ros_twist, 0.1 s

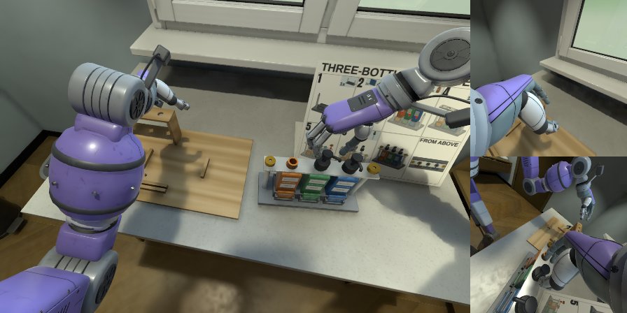R 438 -185 205, -1 -1 -100, 0 100 -1, 38, tips 15 20 124, 24 73 125, 6 73 125, -10 40 66. L 538 157 244, 44 -44 -78, -71 -71 0, 27, tips 15 -18 124, 15 -76 126, 7 -44 74, -10 -40 66. Base. Head 3 54. Camera 148 3 571, 58 3 -81, 5 -100 0

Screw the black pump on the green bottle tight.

right_twist: {linear: {x: -0.006, y: -0.001, z: -0.003}, angular: {x: 0.07, y: 0.01, z: 1.98}}
right_gripper: {position: 0.038}
right_thumb: {thumb_x: 0.000, thumb_y: 0.000, thumb_z: 0.000}
right_index: {index_x: 0.000, index_y: 0.000, index_z: 0.000}
right_middle: {middle_x: 0.000, middle_y: 0.000, middle_z: 0.000}
right_ring: {ring_x: 0.000, ring_y: 0.000, ring_z: 0.000}
left_twist: {linear: {x: 0.000, y: 0.000, z: 0.000}, angular: {x: 0.00, y: 0.00, z: 0.00}}
left_gripper: {position: 0.027}
left_thumb: {thumb_x: 0.000, thumb_y: 0.000, thumb_z: 0.000}
left_index: {index_x: 0.000, index_y: 0.000, index_z: 0.000}
left_middle: {middle_x: 0.000, middle_y: 0.000, middle_z: 0.000}
left_ring: {ring_x: 0.000, ring_y: 0.000, ring_z: 0.000}
cmd_vel: {linear: {x: 0.000, y: 0.000}, angular: {z: 0.00}}
head: {pan: 0.00, tilt: 0.00}
